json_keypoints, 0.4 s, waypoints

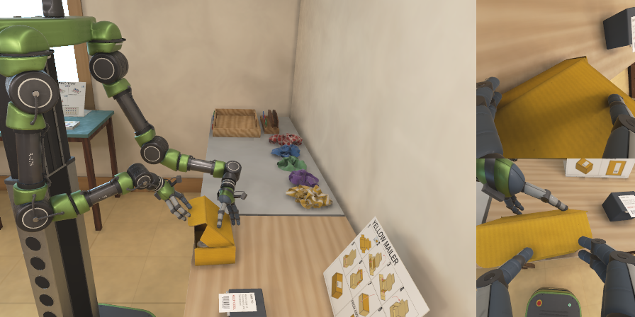R 432 47 1012, 70 1 -71, 13 -98 12, 70, tips 0 -44 146, 12 43 147, -12 43 147. L 585 108 927, 15 -49 -86, -25 -86 45, 126, tips 0 88 138, 12 -87 138, -12 -87 138. Base. Camera 794 -1104 1739, -13 91 -39, 99 16 3
{"right": {"points": [347.3, 46.0, 1096.9, 425.6, 91.7, 1006.3, 437.6, 3.1, 1016.7], "thumb": [0.0, -44.3, 145.7], "index": [11.5, 42.8, 146.6], "middle": [-11.5, 42.9, 146.5]}, "left": {"points": [566.8, 166.9, 1029.5, 566.6, 45.0, 959.6, 602.7, 170.3, 893.7], "thumb": [0.0, 88.4, 137.6], "index": [11.5, -87.5, 138.3], "middle": [-11.5, -87.5, 137.9]}, "base": [0.0, 0.0, 0.000]}

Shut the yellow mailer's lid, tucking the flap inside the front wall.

{"right": {"points": [360.6, 50.3, 1060.5, 441.9, 96.4, 972.8, 452.9, 7.6, 982.5], "index": [11.5, 43.3, 146.6], "middle": [-11.5, 42.5, 146.5]}, "left": {"points": [566.4, 166.2, 1029.4, 566.1, 44.7, 959.0, 602.7, 170.1, 893.7], "thumb": [0.0, 89.1, 136.6], "index": [11.5, -87.9, 138.1], "middle": [-11.5, -87.8, 137.6]}, "base": [-0.1, 0.0, 0.000]}
